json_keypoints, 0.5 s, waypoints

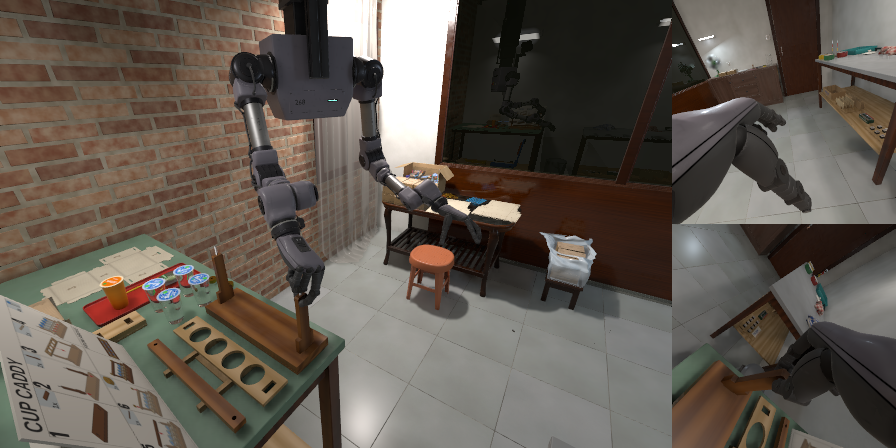R 612 -283 965, 18 -29 -94, 88 47 2, 6, tips 15 34 124, 21 55 126, 5 55 125, -12 43 56, -28 41 51. L 457 353 875, 44 -22 -87, -75 -62 -23, 96, tips 15 12 123, 26 -105 124, 5 -106 125, -16 -106 122, -40 -102 103. Base. Camera 1136 -445 1380, -83 39 -40, 44 90 -3
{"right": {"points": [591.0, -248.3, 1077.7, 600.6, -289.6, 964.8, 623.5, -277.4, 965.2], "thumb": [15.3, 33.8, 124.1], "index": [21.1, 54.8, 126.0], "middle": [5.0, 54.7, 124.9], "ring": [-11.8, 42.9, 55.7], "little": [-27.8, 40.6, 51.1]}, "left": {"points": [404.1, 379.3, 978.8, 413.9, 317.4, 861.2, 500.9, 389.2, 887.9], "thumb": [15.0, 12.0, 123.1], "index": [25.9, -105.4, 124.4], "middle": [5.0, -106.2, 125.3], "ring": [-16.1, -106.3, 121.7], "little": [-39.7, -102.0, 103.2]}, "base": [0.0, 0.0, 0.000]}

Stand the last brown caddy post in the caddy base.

{"right": {"points": [590.9, -249.2, 1084.6, 599.1, -291.2, 971.6, 624.4, -277.7, 972.1], "thumb": [15.3, 32.7, 124.2], "index": [21.1, 55.8, 126.0], "middle": [5.0, 56.7, 125.1], "ring": [-11.7, 43.0, 55.8], "little": [-27.7, 40.7, 51.1]}, "base": [0.2, 0.0, 0.000]}
